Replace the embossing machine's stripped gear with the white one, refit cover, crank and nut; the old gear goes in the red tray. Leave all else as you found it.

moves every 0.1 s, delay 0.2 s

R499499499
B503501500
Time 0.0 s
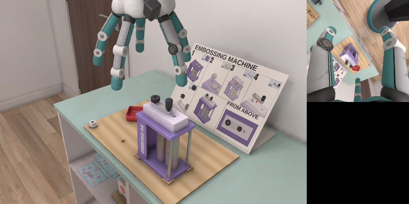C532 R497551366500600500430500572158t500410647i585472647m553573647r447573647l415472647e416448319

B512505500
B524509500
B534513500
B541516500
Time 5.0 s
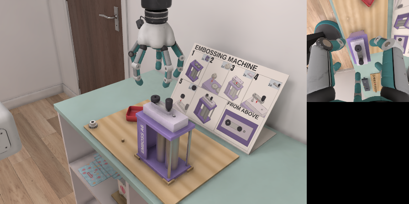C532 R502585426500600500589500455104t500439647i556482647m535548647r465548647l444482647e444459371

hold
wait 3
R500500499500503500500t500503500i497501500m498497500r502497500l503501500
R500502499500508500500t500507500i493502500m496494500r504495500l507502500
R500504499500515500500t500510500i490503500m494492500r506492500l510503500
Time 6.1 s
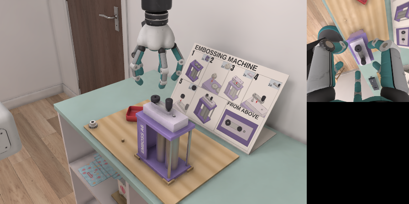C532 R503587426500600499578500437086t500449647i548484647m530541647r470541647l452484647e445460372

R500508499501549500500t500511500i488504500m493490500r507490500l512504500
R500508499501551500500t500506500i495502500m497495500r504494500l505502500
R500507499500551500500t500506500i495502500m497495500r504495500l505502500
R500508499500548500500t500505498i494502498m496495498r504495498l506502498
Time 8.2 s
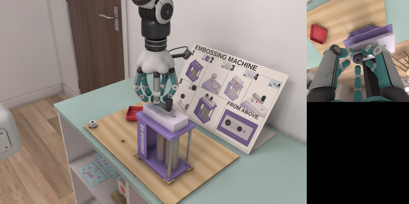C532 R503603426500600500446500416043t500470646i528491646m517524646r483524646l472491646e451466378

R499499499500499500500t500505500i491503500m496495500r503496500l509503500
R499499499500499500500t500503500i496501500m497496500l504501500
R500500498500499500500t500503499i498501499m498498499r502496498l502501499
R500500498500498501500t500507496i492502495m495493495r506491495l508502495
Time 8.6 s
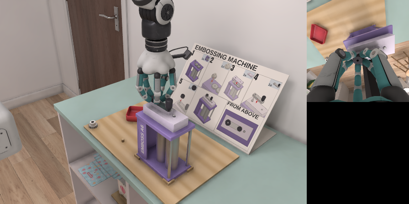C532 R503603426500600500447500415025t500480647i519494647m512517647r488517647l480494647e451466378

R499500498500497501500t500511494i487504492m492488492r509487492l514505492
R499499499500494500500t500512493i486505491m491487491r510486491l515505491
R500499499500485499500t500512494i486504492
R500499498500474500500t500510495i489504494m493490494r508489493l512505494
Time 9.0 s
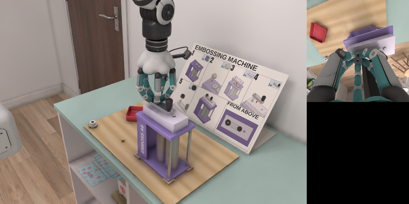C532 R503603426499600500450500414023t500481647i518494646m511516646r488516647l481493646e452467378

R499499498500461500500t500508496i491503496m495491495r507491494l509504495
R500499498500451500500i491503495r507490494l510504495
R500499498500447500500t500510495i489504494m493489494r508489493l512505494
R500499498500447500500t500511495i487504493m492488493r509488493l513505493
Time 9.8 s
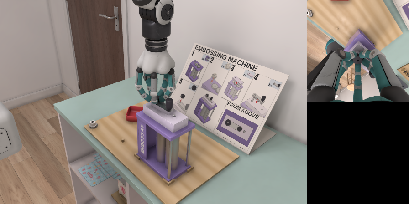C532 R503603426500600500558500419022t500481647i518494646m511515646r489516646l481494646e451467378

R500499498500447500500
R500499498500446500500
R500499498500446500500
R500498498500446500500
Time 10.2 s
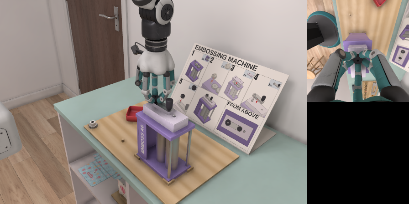C532 R503603426500600500599500483022t500481647i518494646m511515646r489516646l481494646e451467378

R500498498500446500500
R500499498500447500500
R500499499500447500500
R500499499500446500500i487505493m491487492r508486492l514504493
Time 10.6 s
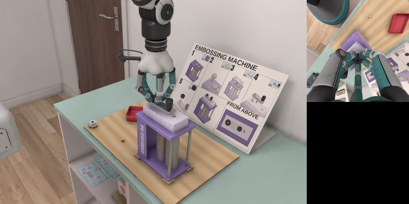C532 R503603426500600500581500559022t500481647i518494646m511516646r489516647l481494646e451466378

R500498499500446500500
R500498498500446500500
R500499498500446500500
R500499499500447499500
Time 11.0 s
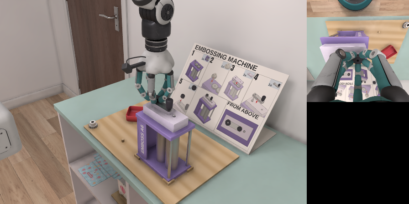C532 R503603426500600500516500599022t500481647i518494646m511516646r489516647l481494646e451466378

R500499499500447499500
R500498499500446500500
R500499499500446500500
R500499499500447500500m493487492l514506492
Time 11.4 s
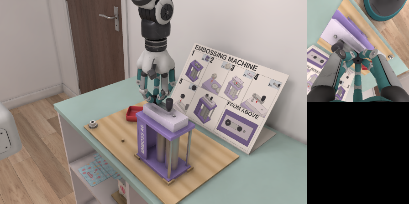C532 R503603426500600500441500581022t500481647i518494646m511516646r489515647l481493646e451466378

R500498499500454500500
R500499499500464500500
R500499499500479500500
R500499499500492500500t500510495i489504494m493488493r508488493l512505493
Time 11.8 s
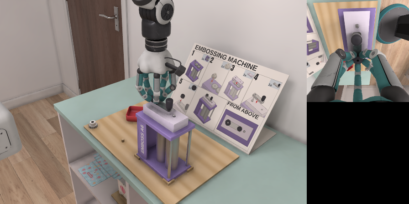C532 R503603426500600500402500519022t500481647i518494646m511516646r489515647l481494646e451466378

Rt500508496i491503496m495490494r506491494l509504495
hold
Rt500507497i493502497m495492496r505492496l508503496
Rt500503498i497501498m498496498r502496498l503501498
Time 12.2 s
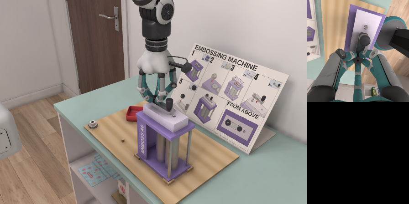C532 R503603426500600500400500500022t500481647i518494646m512516646r489516647l481494646e452467378

Rt500499500i500500499m499500500r500500501l500499500
Rm500501500r499500500
Ri501500500r499500500l499500500
Rt500499500m500501500r499501500
Rt500498500i502500500m501502500r499502500l498500500
Rt500494500i505498500m503504500r496505500l495499500
Rr497504499
R499494498500504500500r498502499l497499500
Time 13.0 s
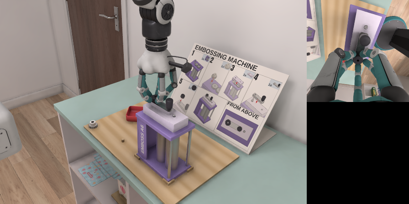C532 R503603426500600500400500500028t500478647i521493646m513518647r487518647l479493646e451467378

R499489498500510500500t500499500
R500490498500522500500
R500496499500536500500
R500499499500546500500
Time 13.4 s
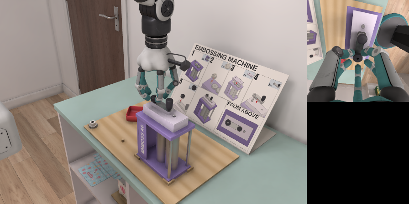C532 R503601426500600500401500511036t500474647i525492646m515521647r485521646l475492646e451465377

R500500499500550500500
R500499498500552500500
R500499498500552500500
R500499499500552500500
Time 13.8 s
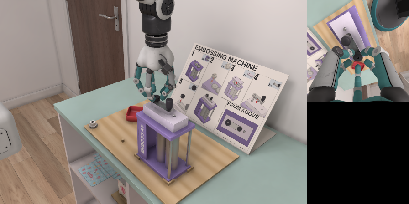C532 R503600426500600500429500571036t500474647i525492646m515521647r485521646l475492646e450465377

R500499499500553500500
R500499499501553500500
R500499498501552500500
R499499498500552500500
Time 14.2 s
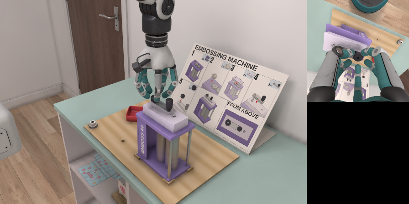C532 R503600426500600500499500600036t500474647i525492646m515521647r485521646l475492646e450465377

R499499499500553500500
R500500499500553500500
R500500499500552500500
R500499498500552500500
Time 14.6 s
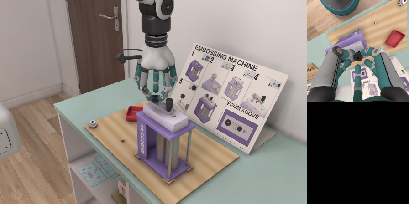C532 R503600426500600500569500572036t500474647i525492646m515521647r485521646l475492646e450465377

R500499498500553500500
R500499498500553500500
R500499499501552500500
R500499499501552500500
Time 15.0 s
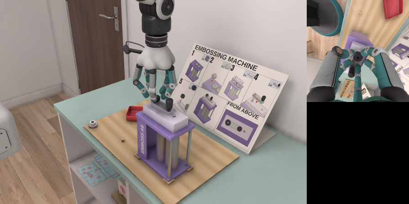C532 R503600426500600499600500504036t500474647i525492646m515521647r485521646l475492646e450465377

R500499499500553500500
R500499499500553500500
R499499499500552500500
R499499498500552500500
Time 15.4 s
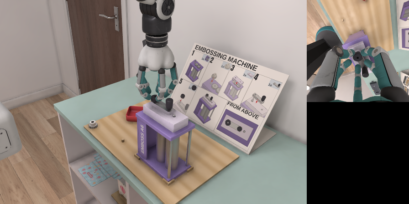C532 R503600426500600500574500433036t500474647i525492646m515521647r485521646l475492646e450465377

R500499498500552500500
R500499498500552500500
R500499499500550500500
R500500499500547499500
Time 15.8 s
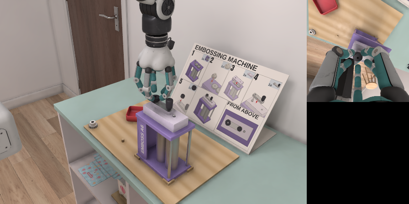C532 R503600426500600500507500400036t500474647i525492646m515521647r485521646l475492646e450465377

R500504499500535499500
R499509498500521500500
R500508499500509500500
hold
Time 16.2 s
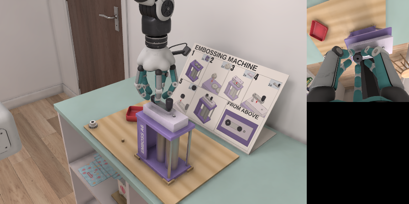C532 R503602426500600500450500413036t500474647i525492646m515521647r485521646l475492646e451466377

hold
hold
R499499498t500504500i498501500m498497500r501498500l502501500
Rt500506500i495502500m497496500r503496500l506502500
R500499499501499500500i492503500m497496499r505493500l505501500
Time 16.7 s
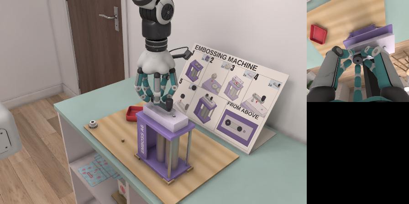C532 R503603426500600500446500416036t500474647i525492646m515521647r485521646l475492646e452467378

R500499499501498500500t500506500i496501500m497495500r503496500l505501500
R500499498500497500500t500505500i496502500m497496500r503496500l505501500
R500499498500493500500t500501500i501500500m497496500r500501500l501500500
R499499498500484500500t500504498i495502498m498497498r504496498l505502498
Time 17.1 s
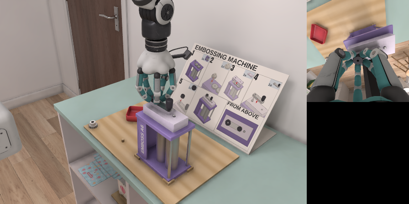C532 R503603426500600500447500415026t500480647i520493647m513517647r488517647l480493647e451466378

R499500498500474500500t500508495i490503495m495492494r507491494l510504494
R500500499500461500500t500513493i484505492m492488491r510486491l515506491
R500499499500451500500m492488491l515506491
R500499498500447500500i486504492m492488492
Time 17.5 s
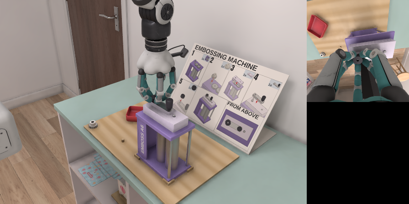C532 R503603426500600500467500405023t500480647i519494647m511516647r488516647l481493647e451466378

R500498498500447500500
R500498498500447500500
R500498498500446500500
R500498498500446500500
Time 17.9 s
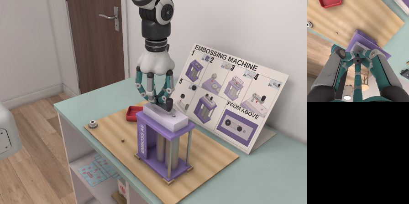C532 R503603426500600500540500408022t500481647i518494646m511516646r489515646l482494646e451467378

R500498498500446500500
R500498498500446500500
R500498498500446500500
R500498498500446500500
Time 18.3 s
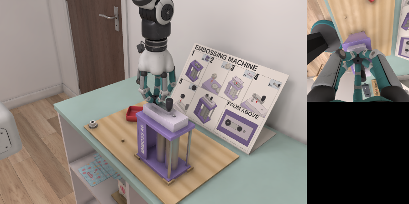C532 R503603426500600500593500464022t500481647i518494646m511516646r489515646l482494646e451466378

R500498498500446500500m493487493
R500498498500447500500
R500498499500447500500
R500498499500446500500
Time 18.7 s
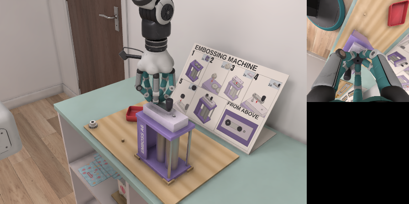C532 R503603426500600500591500541022t500481647i518494646m511516646r489516646l482494646e451466378

R500498499500446500500
R500498499500446500500
R500498499500446500500
R500498498500446499500
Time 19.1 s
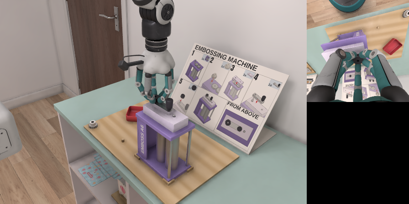C532 R503603426500600500535500594022t500481647i518494646m511516646r489516646l482494646e451467378

R500498498500446499500
R500498499500446500500
R500498499500446500500
R500498498500447500500
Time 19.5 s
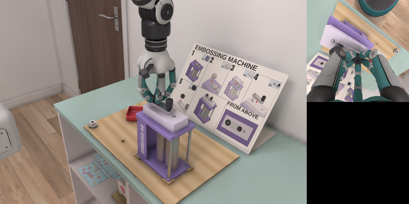C532 R503603426500600500458500591022t500481647i518494646m511516646r489516646l482494646e451466378

R499498498500447500500
R499498499500454500500
R500498498500464500500
R500498498500478500500
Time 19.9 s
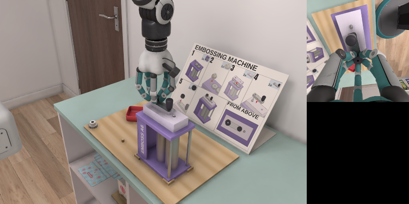C532 R503603426500600500406500534022t500481647i518494646m511516646r489516646l482494646e451466378

hold
hold
Rm493487492r508486492l514506492
hold
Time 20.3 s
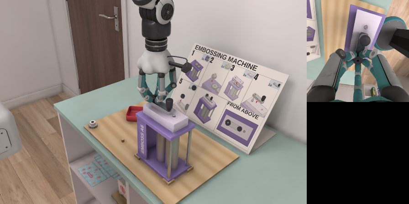C532 R503603426500600500400500500022t500481647i518494646m511516646r489516646l482494646e451466378

Rt500507497i492503496m496492496r505491496l508503496
Rt500501499i499501499m499499499r501499499l502500499
Rt500499500i501500500m500501500r500501500l500499500
Rm500501500l499500500
Rt500499500i501500500m501500500r500500499
Rm501500499r500501499l499500499
Rt500496499i504499499m503503499r498503499l497499499
Rt500495500i505498500m503504500r496505500l495498500
R499497499500502500500r497503500
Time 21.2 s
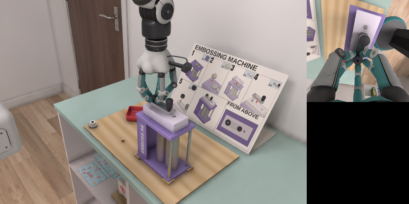C532 R503603426500600500400500500027t500479647i520493646m513517646r488518646l479493647e451466378

R499493499500507500500t500498500i502499501l498499501
R500490499500515500500
R500493499501529500500
R500497499501541500500
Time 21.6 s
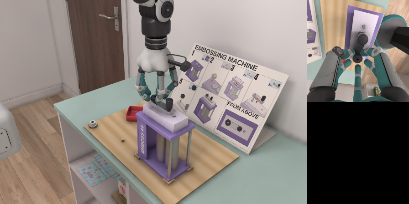C532 R503601426500600500400500507036t500474647i524492647m515521646r485521646l475492647e451466377

R500500498500548500500
R500500498500551500500
R500499499500553500500
R500499499500553500500
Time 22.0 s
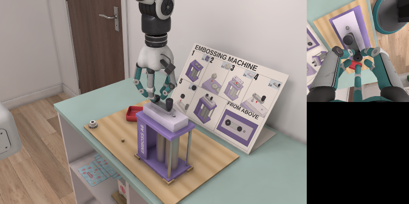C532 R503600426500600500422500563036t500474647i524492647m515521646r485521646l475492647e450465376

R499499499500552500500
R499499498500552500500
R500499498500553500500
R500499499501553500500
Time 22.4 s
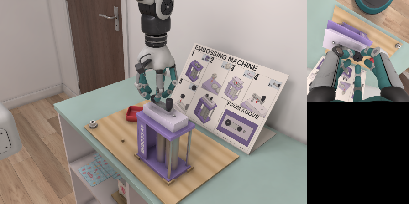C532 R503600426500600500489500599036t500474647i524492647m515521646r485521646l475492647e450465377

R500499499501552500500
R500499498500552500500
R500499498500553500500
R500499499500553500500
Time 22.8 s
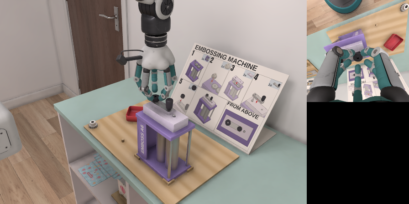C532 R503600426500600500561500579036t500474647i524492647m515521646r485521646l475492647e450465377

R500499499501552500500
R500500499501552500500
R500499498500553500500
R500499498500553500500
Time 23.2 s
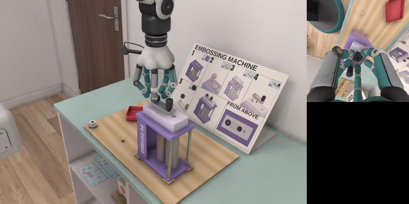C532 R503600426500600500599500514036t500474647i524492647m515521646r485521646l475492647e450465377

R499499499500552500500
R499499499501552500500
R500499499501553500500
R500499498500553500500
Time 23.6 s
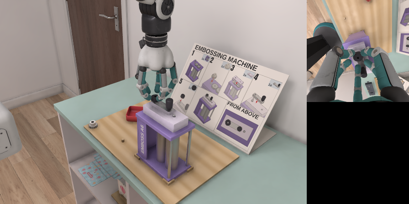C532 R503600426500600499580500441036t500474647i524492647m515521646r485521646l475492647e450465377

R500499498500552500500
R500499499500552500500
R500499499500552500500
R500499499500549500500
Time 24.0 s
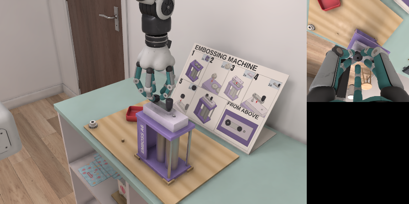C532 R503600426500600500516500401036t500474647i524492647m515521646r485521646l475492647e450465377

R500501498500541500500
R499507498500527500500
R499510499500515500500
hold
